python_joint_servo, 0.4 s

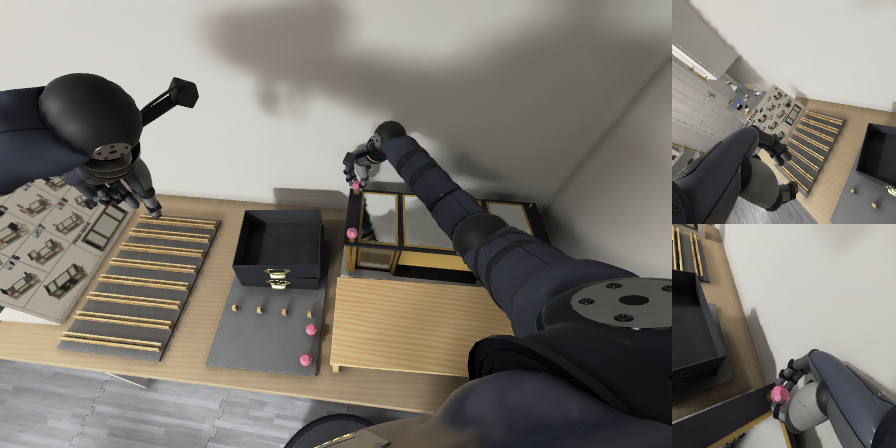R joints 40 29 -20 58 40 -62 -10, 664 -359 204, -11 -1 -99, 98 15 -11, 19, tips 15 30 124, 24 64 125, 6 64 125, -10 40 61, -21 39 55. L joints 99 28 -92 110 63 -103 107, 530 100 474, 0 0 -100, -87 -50 0, 29, tips 15 -25 124, 24 -68 125, 7 -69 125, -10 -40 66, -21 -39 60. Torso joints 922. Base. Head -25 52. Camera 118 -32 827, 56 -26 -79, -43 -90 0
right.servo_j([0.705, 0.499, -0.357, 1.004, 0.697, -1.084, -0.170])
right.gripper.move(0.019)
right.move_thumb(0.015, 0.030, 0.124)
right.move_index(0.024, 0.064, 0.125)
right.move_middle(0.006, 0.064, 0.125)
right.move_ring(-0.010, 0.040, 0.061)
right.move_little(-0.021, 0.039, 0.055)
left.servo_j([1.727, 0.494, -1.602, 1.916, 1.107, -1.792, 1.874])
left.gripper.move(0.029)
left.move_thumb(0.015, -0.025, 0.124)
left.move_index(0.024, -0.068, 0.125)
left.move_middle(0.007, -0.069, 0.125)
left.move_ring(-0.010, -0.040, 0.066)
left.move_little(-0.021, -0.039, 0.060)
torso.move(0.922)
base.move(0.000, 0.000, 0.000)
head.move(-0.443, 0.907)

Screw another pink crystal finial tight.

right.servo_j([0.687, 0.366, -0.328, 1.073, 0.103, -1.294, 0.810])
right.gripper.move(0.005)
right.move_thumb(0.017, 0.047, 0.119)
right.move_index(0.022, 0.055, 0.122)
right.move_middle(0.006, 0.054, 0.121)
right.move_ring(-0.010, 0.042, 0.057)
right.move_little(-0.021, 0.040, 0.052)
left.servo_j([1.728, 0.495, -1.602, 1.916, 1.107, -1.791, 1.874])
left.move_index(0.023, -0.068, 0.125)
left.move_middle(0.006, -0.068, 0.125)
left.move_ring(-0.010, -0.040, 0.065)
base.move(0.000, 0.000, -0.001)
